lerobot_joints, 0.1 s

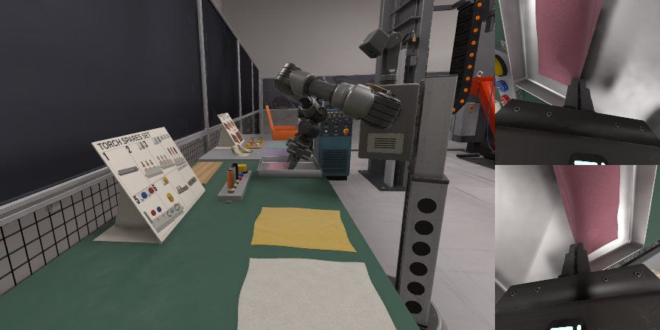R joints 109 23 -124 124 -53 -22 -104, 505 -146 28, 38 14 -91, 86 30 41, 2. L joints 112 -11 -119 120 -71 -10 147, 441 40 29, 39 14 -91, -86 -30 -41, 2. Torso joints 677. Base. Camera 63 1263 349, 44 -87 -23, -90 -44 -3
{"right_j1.pos": 109.5, "right_j2.pos": 22.7, "right_j3.pos": -123.8, "right_j4.pos": 124.3, "right_j5.pos": -53.0, "right_j6.pos": -22.2, "right_j7.pos": -103.7, "right_grip.pos": 2, "left_j1.pos": 112.3, "left_j2.pos": -11.0, "left_j3.pos": -119.5, "left_j4.pos": 120.1, "left_j5.pos": -70.6, "left_j6.pos": -9.9, "left_j7.pos": 146.9, "left_grip.pos": 2, "t1.pos": 677.0, "forward.pos": 0.0, "left.pos": 0.0, "turn_left.pos": 0.0}

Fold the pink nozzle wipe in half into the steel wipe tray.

{"right_j1.pos": 109.5, "right_j2.pos": 22.9, "right_j3.pos": -123.8, "right_j4.pos": 124.3, "right_j5.pos": -53.0, "right_j6.pos": -22.1, "right_j7.pos": -103.8, "right_grip.pos": 20, "left_j1.pos": 112.3, "left_j2.pos": -11.1, "left_j3.pos": -119.5, "left_j4.pos": 119.9, "left_j5.pos": -70.7, "left_j6.pos": -9.8, "left_j7.pos": 146.9, "left_grip.pos": 20, "t1.pos": 677.1, "forward.pos": 0.0, "left.pos": 0.0, "turn_left.pos": 0.0}
